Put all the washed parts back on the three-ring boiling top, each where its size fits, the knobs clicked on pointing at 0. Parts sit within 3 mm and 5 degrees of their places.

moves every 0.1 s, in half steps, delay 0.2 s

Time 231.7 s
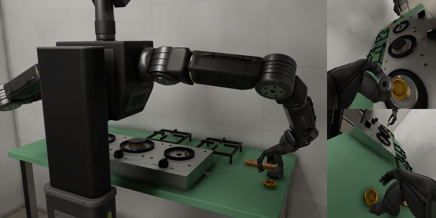C512 R595610499499600499434500575058t512504605i520574606m505574605r492533555l482533550e573519445 L430586592499600500401499487037t512486604i520437605m505436605r492465547l482465543e345549546

L623484457499552498500e600542606
L625484453499554498500e612538602
L625484449501554497500e621528599
L625484444502554499500e627516596
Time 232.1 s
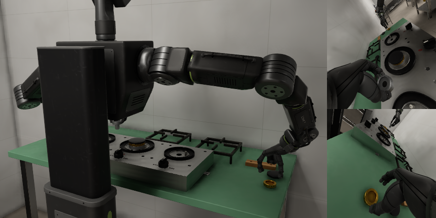C512 R595610499499600499434500575058t512504605i520574606m505574605r492533555l482533550e573519445 L447585587500600500401500511037t512486604i520437605m505436605r492465547l482465543e356552566

L622484439502554499500e632504590
L617484435502554499500e636490583
L615484431501554497500e639476577
L612484426499552498500e642464571
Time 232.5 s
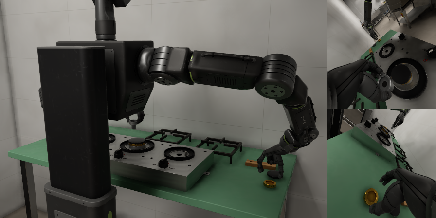C512 R595610499499600499434500575058t512504605i520574606m505574605r492533555l482533550e573519445 L470582578500600500409500543037t512486604i520437605m505436605r492465547l482465543e375556581

L610484423499552498500e646454561
L606486420500552500500e652444551
L603488418502552499500e653448534
L601494414502552499500e655452517
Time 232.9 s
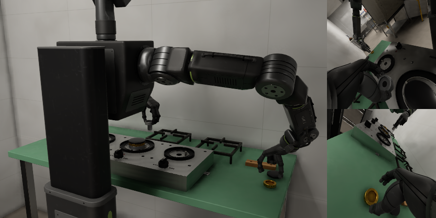C512 R595610499499600499434500575058t512504605i520574606m505574605r492533555l482533550e573519445 L488580567500600499425500567037t512486604i520437605m505436605r492465547l482465543e397551593

L597504412501552497500e653464497
L592522410501552497500e646484476
L584540413499552498500e636492463
L567558427501548497500e617498458
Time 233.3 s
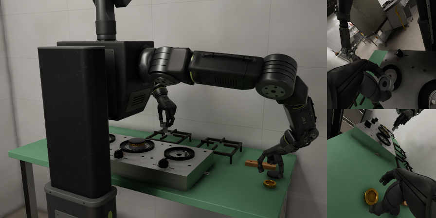C512 R595610499499600499434500575058t512504605i520574606m505574605r492533555l482533550e573519445 L504580554500600500447500585037t512486604i520437605m505436605r492465547l482465543e421544598

L549570444501544497500e589508458
L528568465501534497500
L512556481501526497500
L503536494
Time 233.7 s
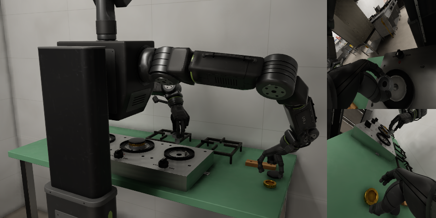C512 R595610499499600499434500575058t512504605i520574606m505574605r492533555l482533550e573518445 L515589543500600500471500596037t512486604i520437605m505436605r492465547l482465543e440543592

L498518497500508500500
hold
hold
hold
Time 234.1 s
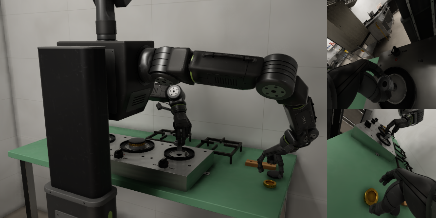C512 R595610499499600499434500575058t512504605i520574606m505574605r492533555l482533550e573518445 L516595542500600500480500598037t512486604i520437605m505436605r492465547l482465543e444546589

hold
hold
hold
L497496499
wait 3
L494504497
